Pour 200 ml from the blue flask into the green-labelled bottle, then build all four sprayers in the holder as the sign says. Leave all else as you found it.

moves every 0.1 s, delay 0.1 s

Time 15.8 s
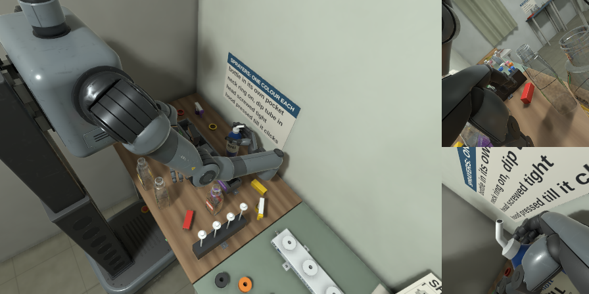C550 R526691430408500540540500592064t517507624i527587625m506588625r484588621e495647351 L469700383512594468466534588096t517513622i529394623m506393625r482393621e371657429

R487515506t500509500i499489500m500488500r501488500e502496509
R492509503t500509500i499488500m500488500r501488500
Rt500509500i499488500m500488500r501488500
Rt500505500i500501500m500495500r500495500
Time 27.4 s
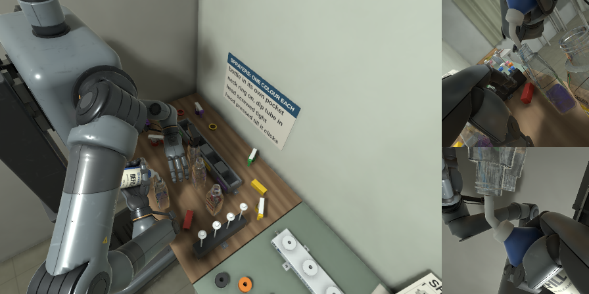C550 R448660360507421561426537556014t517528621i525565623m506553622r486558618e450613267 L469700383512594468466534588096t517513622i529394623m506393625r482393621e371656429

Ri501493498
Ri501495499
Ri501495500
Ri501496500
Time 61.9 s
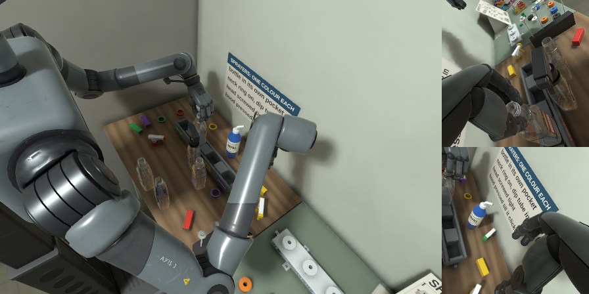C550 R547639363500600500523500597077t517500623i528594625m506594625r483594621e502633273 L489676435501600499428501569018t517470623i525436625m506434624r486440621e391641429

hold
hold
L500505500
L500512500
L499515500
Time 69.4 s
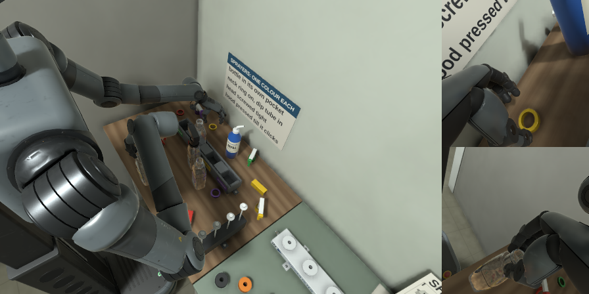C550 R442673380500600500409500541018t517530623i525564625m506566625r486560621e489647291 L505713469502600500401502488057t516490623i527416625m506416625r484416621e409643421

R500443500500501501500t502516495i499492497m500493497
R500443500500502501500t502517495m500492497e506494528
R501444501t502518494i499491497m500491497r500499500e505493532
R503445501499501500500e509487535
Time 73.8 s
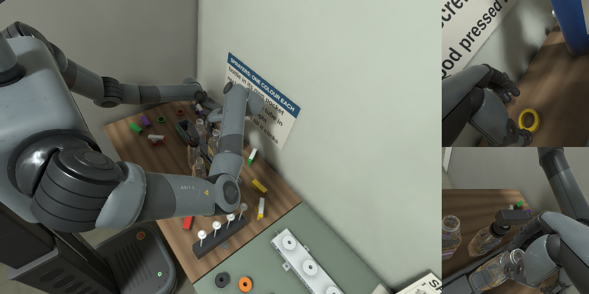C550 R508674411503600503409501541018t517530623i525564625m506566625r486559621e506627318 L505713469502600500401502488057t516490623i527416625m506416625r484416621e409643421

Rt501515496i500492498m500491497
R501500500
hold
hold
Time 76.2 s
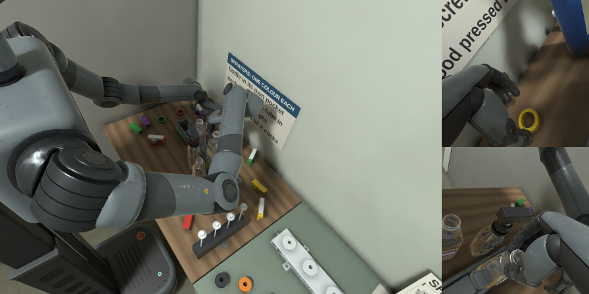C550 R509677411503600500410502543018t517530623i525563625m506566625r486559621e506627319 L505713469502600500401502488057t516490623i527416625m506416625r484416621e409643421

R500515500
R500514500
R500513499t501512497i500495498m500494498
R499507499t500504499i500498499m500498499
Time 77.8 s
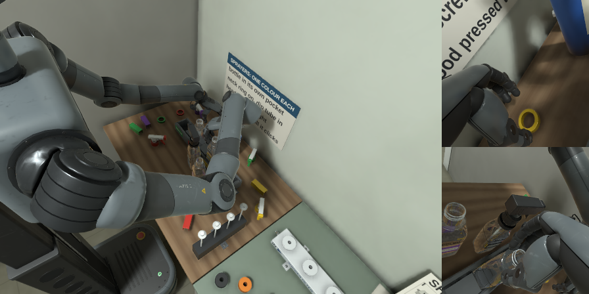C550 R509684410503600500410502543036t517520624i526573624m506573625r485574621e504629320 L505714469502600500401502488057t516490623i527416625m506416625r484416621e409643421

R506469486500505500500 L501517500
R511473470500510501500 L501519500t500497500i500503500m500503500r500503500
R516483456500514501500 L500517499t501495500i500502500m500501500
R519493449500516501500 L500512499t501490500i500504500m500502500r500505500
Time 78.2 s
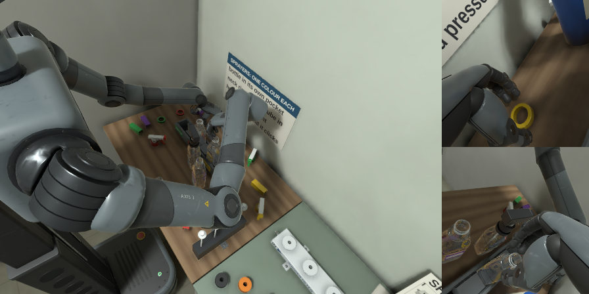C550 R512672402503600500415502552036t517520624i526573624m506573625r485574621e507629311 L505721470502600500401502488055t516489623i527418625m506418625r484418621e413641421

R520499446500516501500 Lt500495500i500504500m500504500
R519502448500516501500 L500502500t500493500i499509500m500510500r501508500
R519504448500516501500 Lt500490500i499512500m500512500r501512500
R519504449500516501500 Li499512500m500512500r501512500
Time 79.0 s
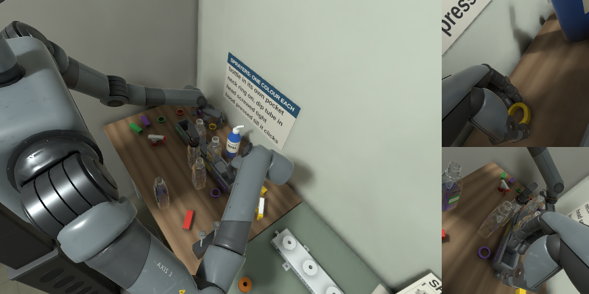C550 R528673356501600500449500586036t517520624i526573624m506573625r485574621e499632264 L506723469502600500401502488036t517481624i526430625m506428625r486434621e416640421

R515504460500512500500 L499502500
R512502471500508500500 Lt502480495i499512497m500508498r500502500
R507501485499504500500 Lt502481496
R502501496
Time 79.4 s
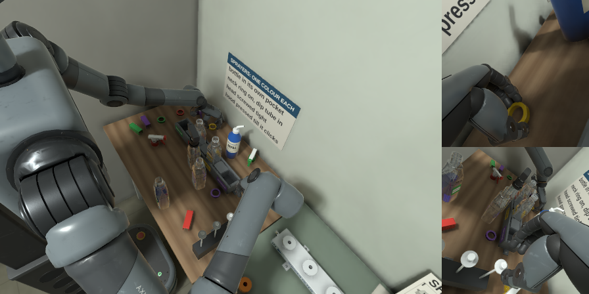C550 R534675341501600501463499593036t517520624i526573624m506573625r485574621e491629250 L505723469502600500401502488033t517479623i526430625m506428625r486435621e416640421

hold
hold
hold
hold
L500490500500501500500
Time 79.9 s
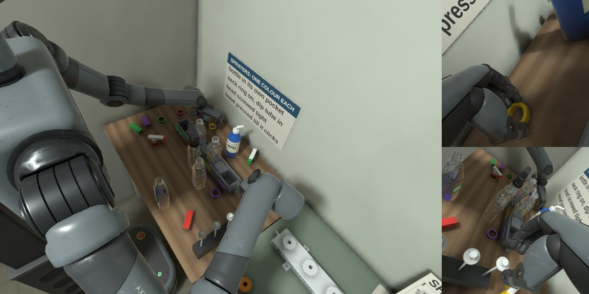C550 R534675341501600500463500593036t517520624i526573624m506573625r485574621e491628249 L506723469502600500401502488033t517479623i526431625m506428625r486436621e415640421

L500476499500503500500
L500461497500508499500t502487498i499508499m500506499
L500452493500513499500t502486497i499508498
L500448487500515500500t502483497i499510498m500507498
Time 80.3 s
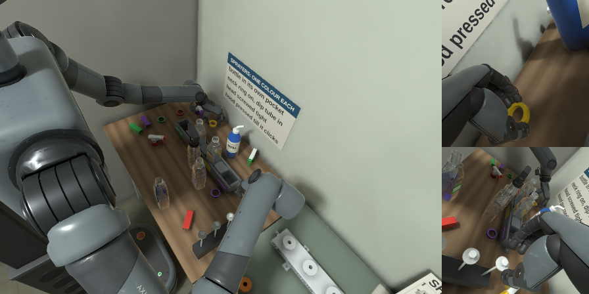C550 R534675341501600500463500593036t517520624i526573624m506573625r485574621e491629249 L506714469502600500400502494033t517479623i526431625m506428625r486436621e410642422

L501449481500516500500t502481496i499511497
L501454472499516500500t502480495m500508497
L501458465499517500500
L500463460499517501500
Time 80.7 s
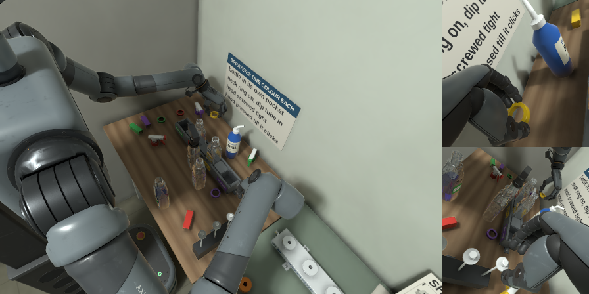C550 R534675341501600500463500593036t517520624i526573624m506573625r485574621e491629249 L506693461503600500401503517033t517479623i526431625m506428625r486436621e403641426

L501468455499517501500
L501474452499516500500
L501478450500516500500
L502481448500516501500
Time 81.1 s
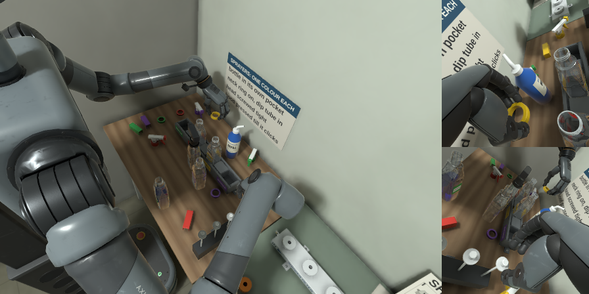C550 R534675341501600500463500593036t517520624i526573624m506573625r485574621e491629249 L506679442502600500408502540033t517479623i526431625m506428625r486436621e401641426

L502483447499517501500
L501488448499516500500
L501495452499515500500
L501508468499510500500t502484497i499510498m500507498
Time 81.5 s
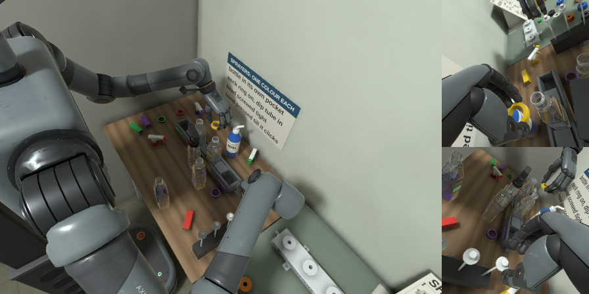C550 R534675341501600500463500593036t517520624i526573624m506573625r485574621e491629249 L507672420502600499421502561033t517479623i526431625m506428625r486436621e403642425

L500518487500505500500t501487497i499508498m500506498
L499515498
hold
L500500500
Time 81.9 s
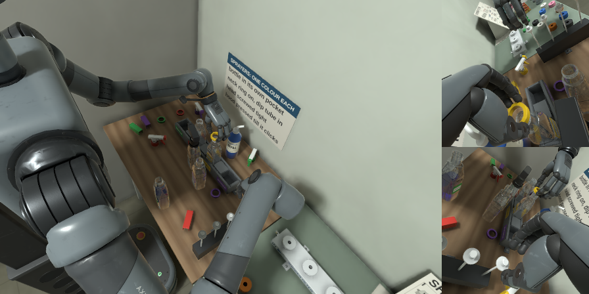C550 R534675341501600500463500593036t517520624i526573624m506573625r485574621e491629249 L507677411502600499427502569033t517480623i526431625m506428625r486436621e404643422

hold
L500500500
hold
hold
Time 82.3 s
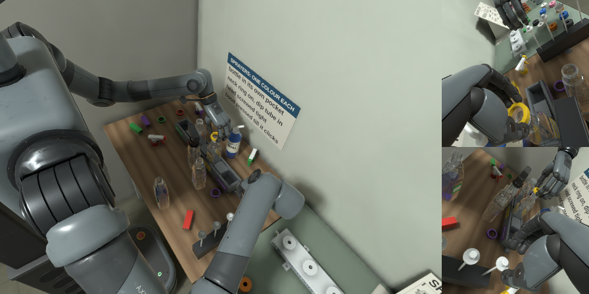C550 R534675341501600500463500593036t517520624i526573624m506573625r485574621e491628249 L507677411502600499427502568033t516480623i526431625m506429624r486436621e404644422

L500500501
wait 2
L500500500
L500501500500500501500
L500503500501500502500
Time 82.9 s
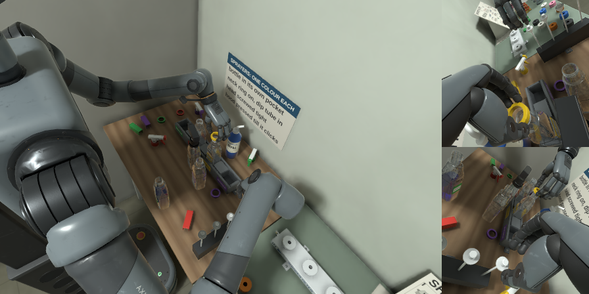C550 R534675341501600500463500593036t517520624i526573624m506573625r485574621e491629249 L507677411502600499427502568033t516480623i526431625m506429624r486436621e404643422

L500504499501500502500
L500503499
L500502500
L500503500
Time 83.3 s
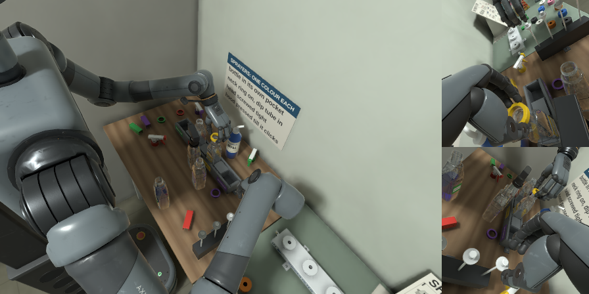C550 R534675341501600500463500593036t517520624i526573624m506573625r485574621e491629249 L507678411499600500427500568033t516480623i526431625m506429624r486436621e405643422

L500503500
L499503500
L499502500
L500502500t502486498
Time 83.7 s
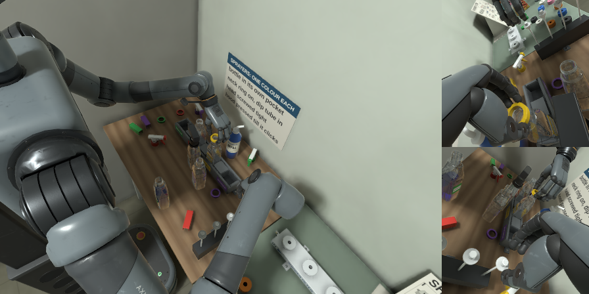C550 R534675341501600500463500593036t517520624i526573624m506573625r485574621e491629249 L507680411499600500427500568033t516480623i526431625m506429624r486436621e405643422

hold
hold
hold
hold
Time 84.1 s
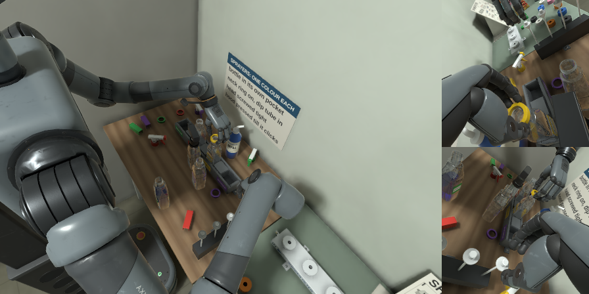C550 R534675341501600500463500593036t517520624i526573624m506573625r485574621e491629249 L507680411499600500427500568033t517480624i526431625m506429624r486436621e405643422

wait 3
L499505499
L499510499
L500512500
L500511500t502489498i500505499m500504499
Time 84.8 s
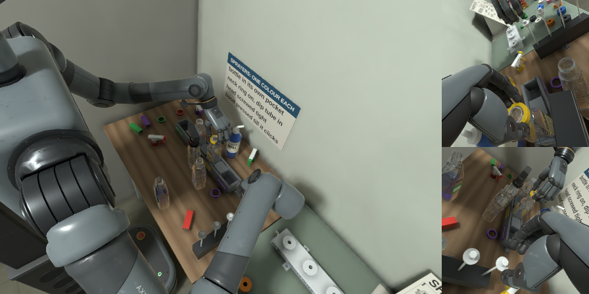C550 R534675341501600500463500593036t517520624i526573624m506573625r485574621e491629249 L507682411499600500427500568033t517480624i526431625m506429624r486436621e404644422

L500507500t501496500i500502500m500501500
Lt500501500i500499500m500499500r500499500
Li500499500m500499500r500498500
Lt500502500i500498500m500498500r500497500
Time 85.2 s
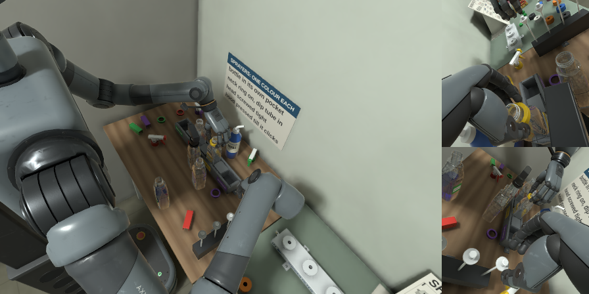C550 R534675341501600500463500593036t517520624i526573624m506573625r485574621e491629249 L507685411499600500427500568036t517481624i526430625m506428625r486436621e404644421

Lt500502500i500498500m500498500r500497500
Lt500505500i501493500m500495500r499493500
Li501492500m500494500r499489500
Lr499489500
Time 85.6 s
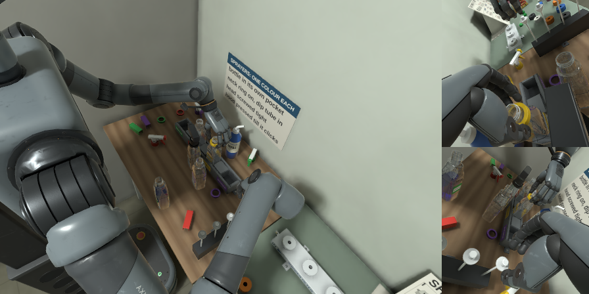C550 R534675341501600500463500593036t517520624i526573624m506573625r485574621e491629249 L507685411499600500427500568042t517484624i526426625m506425625r486432621e404644421

Lt500501500r499492500
hold
hold
hold
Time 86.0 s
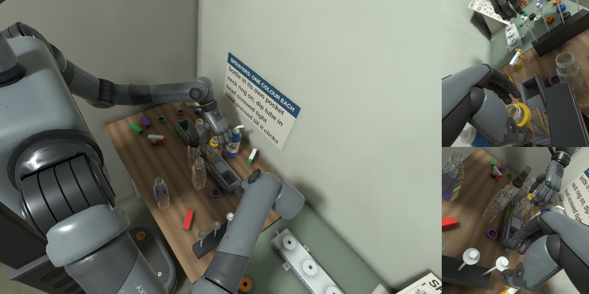C550 R534675341501600500463500593036t517520624i526573624m506573625r485574621e491629249 L507685411499600500427500568050t517487624i527420625m506420625r484420621e404644421

hold
R500505500 L500489500
R500511500 L499478501500499500500t500496500i500503500m500503500r500503500
R499515500 L496470506500495500500i500502500m500501500r500504500
R499518500500501501500 L493469512500490500500t500491499i500504499m500502499
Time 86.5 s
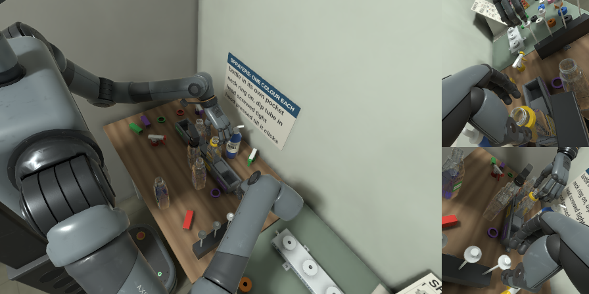C550 R534678341501600500463500593036t517520624i526573624m506573625r485574621e491629250 L507679412500600500426500567047t517485624i526422625m506421625r485421621e404644422

R499521500 L488475520500486500500t500499500i500501500m500501500
R500521500t500503500i500498500m500497500r500497500 L484482527500483500500t500495500i500504500m500503500e481504500
R499517501t500504500i500499500m500498500 L481489531500482500500t500502500i500501500m500502500
R500512500t500508499i500497500m500498499r501494500 L481491532500482500500m500501500
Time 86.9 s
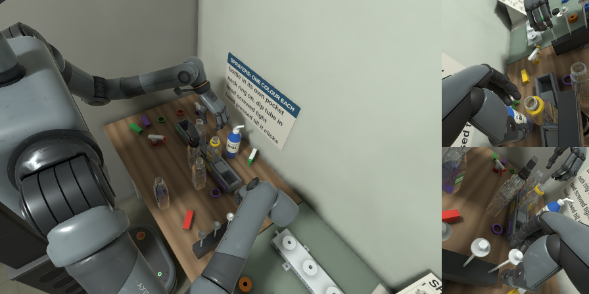C550 R534687341500600500464500593033t517522624i526572624m506572625r485572621e489632251 L501669421500600500413500550039t517480624i526425625m506424625r485423621e398644424

R500506500t500504500i500496500m500495500 L481492533500482500500i500499500
Rt500504500i499491500m500495500r501494500 L481493532500482500500i500499500
R500500500i500496500m500495500r501494500 L481494531501483501500
Rt500503500i500495500m500495500r500495500 L482495530501484501500
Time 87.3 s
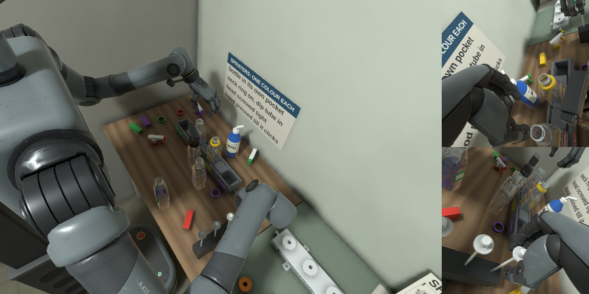C550 R534689341500600500464500593022t517527623i525565625m506567625r486566621e489632252 L493666435500600500403500524041t517482623i526424625m506424624r485424621e389645424

Rt500503500i500496500m500495500 L486496524500487500500
Rt500504500 L490497517500490500500
Rt500501500i500499500m500499500 L495498509
Rt500506498i500497499m500498499
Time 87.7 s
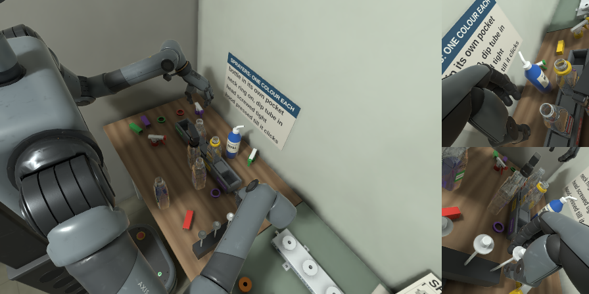C550 R534689341500600500464500593014t517531623i525561625m506562625r486562621e489632252 L487664444500600500400500507042t517482623i526424625m506424624r485424621e384645423

Rt500501500i500499500m500499500 L500500500
Rt500504499i500497499m500498499
Rt500508498i500495499m500498499
Rt500499501i500502501m500501501
Ri500503501m500502501 L500500500500499500500
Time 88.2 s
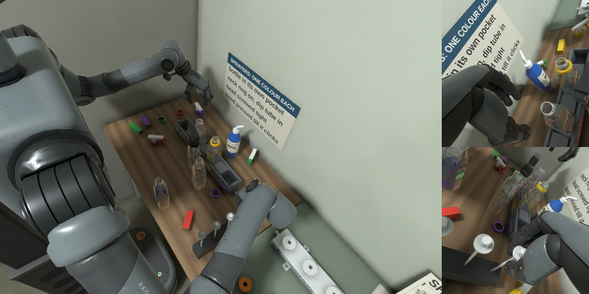C550 R534689341500600500464500593006t517536622i524558624m506560624r486562621e489632252 L487664445500600500400499507042t517482623i526424625m506424624r485424621e384645423

Rt500495502i500504501
L500500499500500500500
hold
hold
hold
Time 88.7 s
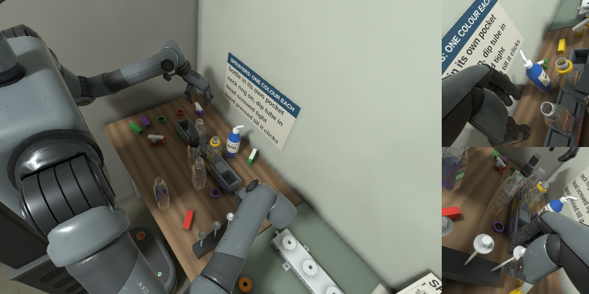C550 R534689341500600500464500593012t517532624i525561625m506561625r486562621e489632252 L487664444500600501400499506042t517482623i526424625m506424624r485424621e384645423

R500488500
R500475500
R499462502500498500500
R498454506500496500500
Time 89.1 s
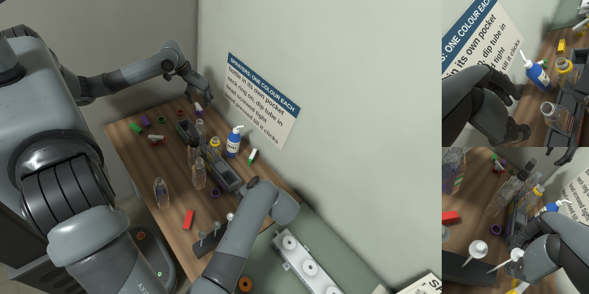C550 R534682341500600500464500593012t517532624i525561625m506561625r486562621e490631251 L487664444499600500400499506042t517482623i526424625m506424624r485424621e384645423

R494456519500491500500
R488463533500487500500
R486469542500485500500
R485471545500484500500
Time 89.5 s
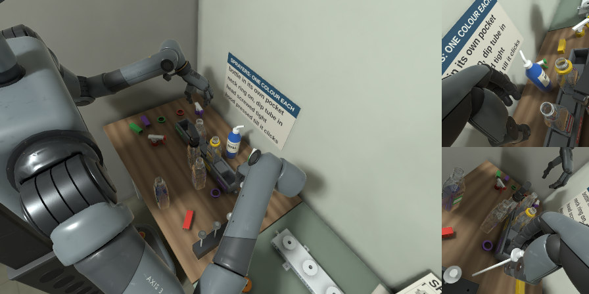C550 R530664351501600500450500587012t517532624i525561625m506561625r486562621e497627255 L487664444499600501400499506042t517482623i526424625m506424624r485424621e384645423

R484474546500484500500
R483475545500485501500
R483475545501485501500
R483476546501484500500
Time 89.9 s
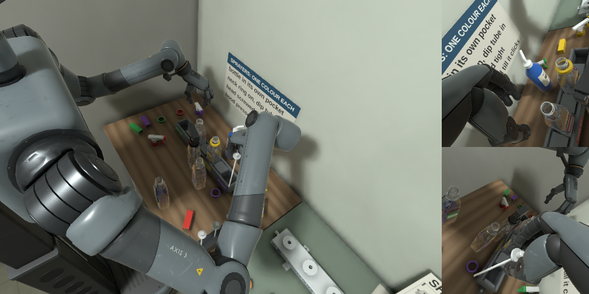C550 R524653370500600500432500573012t517532624i525561625m506561625r486562621e509626273 L487664444499600501400499506042t517482623i526424625m506424624r485424621e384645423

R483477546500484500500
R483478547500485500500
R483478547501485500500
R483479546501484500500
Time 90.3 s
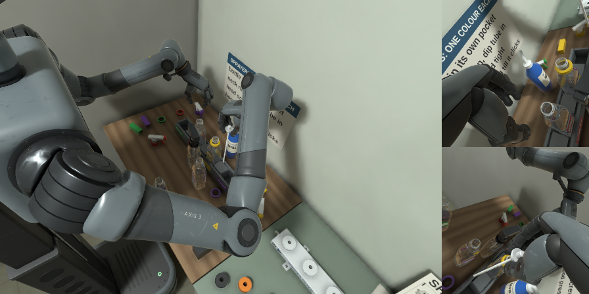C550 R516643391500600500416500555012t517532624i525561625m506561625r486562621e515622296 L487664444499600501400499506042t517482623i526424625m506424624r485424621e384645423

R483483546500484499500
R483489545500486499500
R489502530501491500500
R495513513501496500500
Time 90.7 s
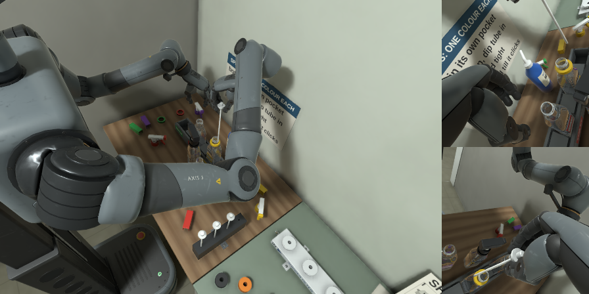C550 R509637410501600500406501535012t517532624i525561625m506561625r486562621e515613320 L487664445499600501400499506042t517482623i526424625m506424624r485424621e384645423

R499513502
R501505498501500500500 L501499498
hold
hold
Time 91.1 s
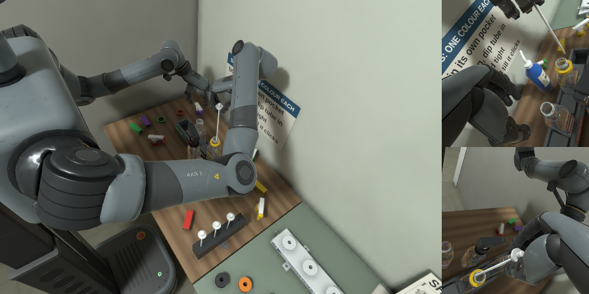C550 R509641411500600500406500533012t517532624i525561625m506561625r486562621e513613323 L487664444499600501400499506042t517482623i526424625m506424624r485424621e384645423

hold
hold
hold
hold
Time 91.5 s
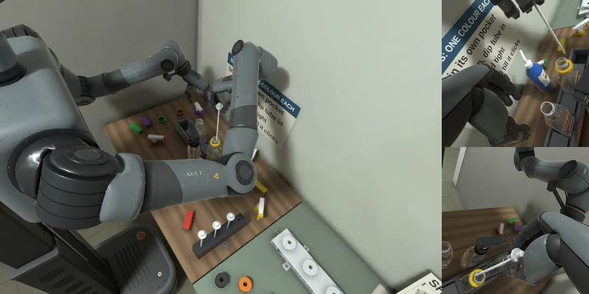C550 R509641412501600501406500533012t517532624i525561625m506561625r486562621e513613323 L487664445500600500400499506042t517482623i526424625m506424624r485424621e384645423

R500500501
R499502503502500500500
R498503504503500501500
R499504503503500501500
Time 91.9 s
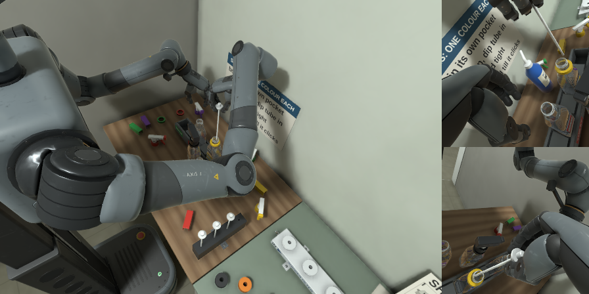C550 R509641412500600502406499533012t517532624i525561625m506561625r486562621e513613323 L487664444500600500400499506042t517482623i526424625m506424624r485424621e384645423

R499504503503500500500
R499504502503500500500
R499505501
R500505500
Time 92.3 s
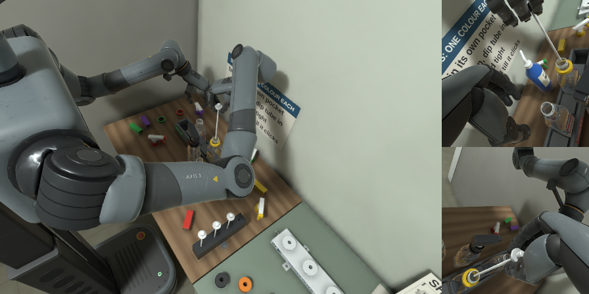C550 R508643414500600506406498533012t517532624i525561625m506561625r486562621e512615323 L487664444499600501400499506042t517482623i526424625m506424624r485424621e384645423

R500506500
R500506500
R500505499
hold
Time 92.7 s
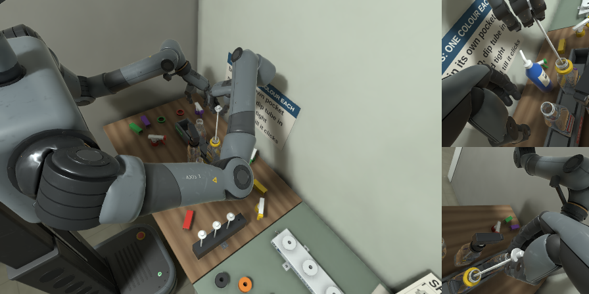C550 R508646414500600506406497533012t517532624i525561625m506561625r486562621e512616322 L487664444499600500400499506042t517482623i526424625m506424624r485424621e384645423

hold
R500513499
R500527499
R500538498
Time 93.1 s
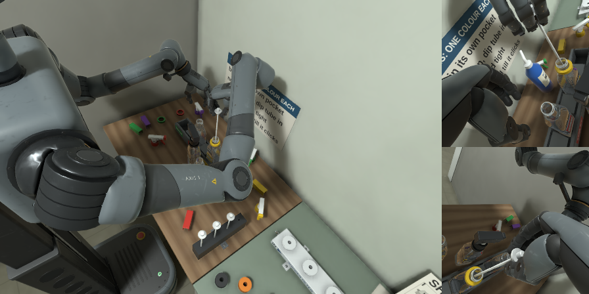C550 R508650413500600506406497533012t517532624i525561625m506561625r486562621e512617322 L487664444500600501400499506042t517482623i526424625m506424624r485424621e384645423

R501542498
R501545497
R500542497
R499535497
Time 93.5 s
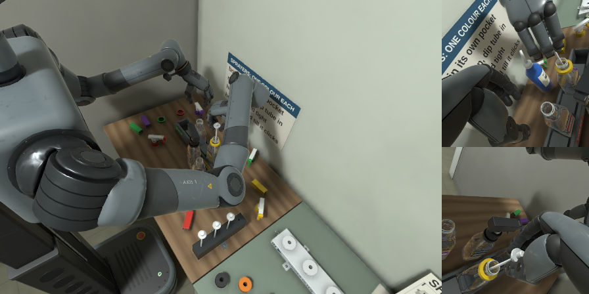C550 R509668412499600506406497533012t517532624i525561625m506561625r486562621e508623321 L487664444499600501400499506042t517482623i526424625m506424624r485424621e384645423

R500524498
R501513499
hold
hold
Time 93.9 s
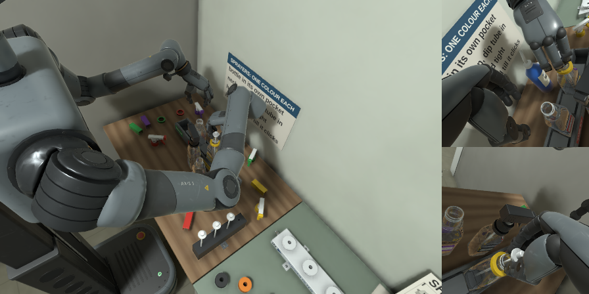C550 R509677412499600506406497533012t517532624i525561625m506561625r486562621e506626321 L487664444499600501400499506042t517482623i526424625m506424624r485424621e384645423

hold
Rt500495500i500504500m500504500r500504500
Rt500490500i501510500m500510500r499510500
hold
hold
